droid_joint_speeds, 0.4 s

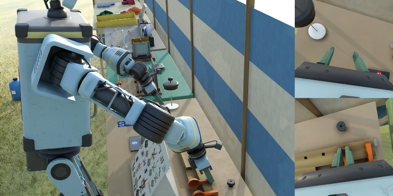R joints 69 49 -104 91 -137 49 76, 465 -321 762, 35 -6 -93, -17 -99 0, 11. L joints 57 58 -81 101 -140 47 50, 477 308 825, 49 -10 -87, -17 -99 2, 60. Torso joints 515. Base. Camera -43 -1413 1644, 23 88 -41, 96 -28 -7

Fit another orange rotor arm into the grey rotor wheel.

[0.25, 0.14, -0.09, 0.27, 0.17, 0.00, -0.39, 1.00, 0.00, 0.00, 0.00, 0.00, 0.00, 0.00, 0.00, 0.46, 0.000, 0.000, 0.000, 0.000]
